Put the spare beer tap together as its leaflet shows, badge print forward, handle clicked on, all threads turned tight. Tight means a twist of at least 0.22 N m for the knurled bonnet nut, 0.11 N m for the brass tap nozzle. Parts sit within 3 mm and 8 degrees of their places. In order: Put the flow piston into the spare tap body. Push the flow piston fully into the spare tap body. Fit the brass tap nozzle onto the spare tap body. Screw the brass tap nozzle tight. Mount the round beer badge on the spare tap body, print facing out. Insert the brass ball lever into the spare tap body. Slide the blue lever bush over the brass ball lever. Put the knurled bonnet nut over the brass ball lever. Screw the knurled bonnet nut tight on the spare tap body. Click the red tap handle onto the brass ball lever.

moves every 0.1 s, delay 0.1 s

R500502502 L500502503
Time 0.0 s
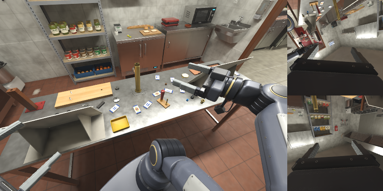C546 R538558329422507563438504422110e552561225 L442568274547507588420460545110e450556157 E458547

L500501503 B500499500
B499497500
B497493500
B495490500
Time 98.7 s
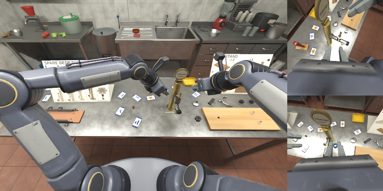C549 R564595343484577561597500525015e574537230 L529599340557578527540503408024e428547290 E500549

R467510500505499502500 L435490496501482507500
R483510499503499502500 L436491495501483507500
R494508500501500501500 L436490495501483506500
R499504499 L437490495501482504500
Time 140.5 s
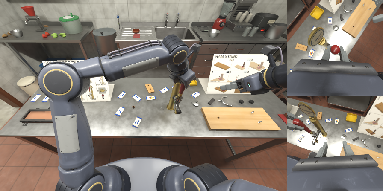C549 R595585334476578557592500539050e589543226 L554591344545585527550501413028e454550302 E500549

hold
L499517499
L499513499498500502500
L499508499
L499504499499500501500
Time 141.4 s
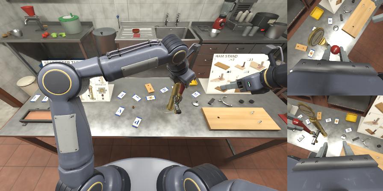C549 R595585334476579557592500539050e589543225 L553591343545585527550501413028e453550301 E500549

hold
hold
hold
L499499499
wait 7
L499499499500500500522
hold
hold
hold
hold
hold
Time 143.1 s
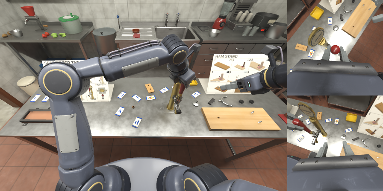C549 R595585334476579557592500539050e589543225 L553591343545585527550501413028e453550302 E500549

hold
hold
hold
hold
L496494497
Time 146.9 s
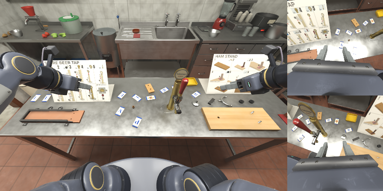C549 R595585334476579557592500539050e589543225 L439585333516579560597500475050e439539221 E500549

hold
hold
hold
hold
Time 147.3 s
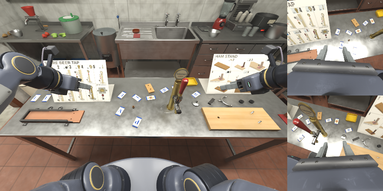C549 R595585334476579557592500539050e589543225 L439585333516579560597500474050e439539221 E500549

hold
hold
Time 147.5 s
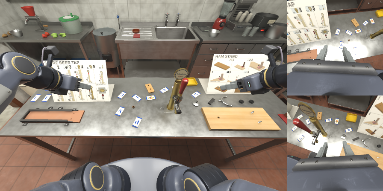C549 R595585334476579557592500539050e589543225 L439585333516579560597500474050e439539221 E500549

hold
R500500500
hold
hold
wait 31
done
